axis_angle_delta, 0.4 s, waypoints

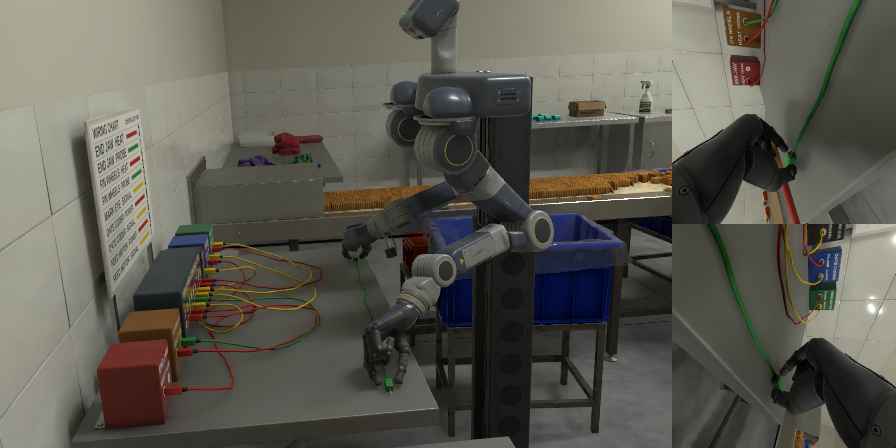R 221 -319 17, -2 -70 -71, 100 -4 1, 11, tips 15 29 124, 15 65 126, 7 43 74, -10 40 66, -22 39 60. L 248 440 17, 3 71 -71, -100 3 -1, 11, tips 15 -28 124, 15 -65 125, 7 -43 74, -10 -40 66, -21 -39 60. Base. Camera 406 1492 589, -7 -97 -25, -100 8 -5

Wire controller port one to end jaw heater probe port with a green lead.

right position: 0.1 0.0 -0.1; rotation: 0.21 -0.92 -0.33 0.1; gripper: 0.4; thumb: 0.0 0.5 0.0; index: 0.1 -0.5 0.0; middle: -0.1 0.0 0.0; ring: 0.0 0.0 0.0; little: 0.1 0.0 0.0
left position: 0.0 0.0 -0.1; gripper: 0.7; thumb: -0.1 -0.3 0.0; index: 0.0 0.3 0.0; middle: 0.0 0.0 0.0; ring: 0.0 0.0 0.0; little: 0.1 0.0 -0.1
base: 0.0 0.0 0.0
